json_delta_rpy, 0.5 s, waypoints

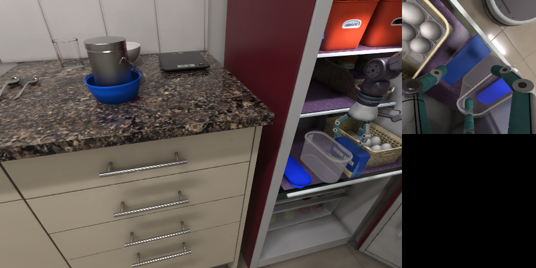R 521 9 734, -1 0 -100, -25 97 0, 76, tips 0 -45 123, 39 22 123, -39 22 123. Camera 45 652 1162, 80 -20 -56, -24 -97 0

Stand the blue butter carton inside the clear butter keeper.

{"arm": {"position": {"x": -3.2, "y": -10.4, "z": -0.7}, "rotation": {"roll": -0.1, "pitch": -0.4, "yaw": -13.7}, "thumb": {"thumb_x": 0.0, "thumb_y": 0.3, "thumb_z": 0.0}, "index": {"index_x": 0.4, "index_y": -0.2, "index_z": 0.0}, "middle": {"middle_x": -0.2, "middle_y": -0.2, "middle_z": -0.1}}}
